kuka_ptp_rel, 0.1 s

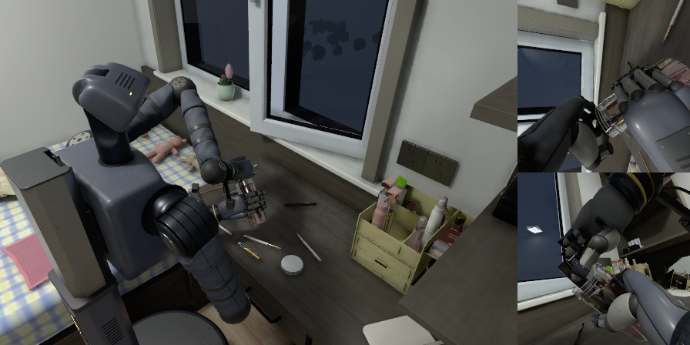R joints 12 11 -68 113 92 101 -64, 445 -74 131, 95 -11 -28, 10 -74 66, 36, tips 15 21 125, 20 81 127, 5 63 125, -12 73 121, -28 83 109. L joints 109 -3 -109 119 57 -107 83, 433 -5 183, 35 61 -72, -91 41 -10, 4, tips 18 -33 106, 18 -59 108, 7 -45 63, -10 -43 56, -22 -42 51. Torso joints 606. Base. Camera -226 -704 880, 60 55 -57, 68 -74 0

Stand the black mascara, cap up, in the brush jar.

R: GRIP(20.7)
R: SET_ring({ring_x 0.0, ring_y 2.5, ring_z 0.3})
L: GRIP(0.0)
L: SET_index({index_x -0.5, index_y -1.5, index_z 0.7})
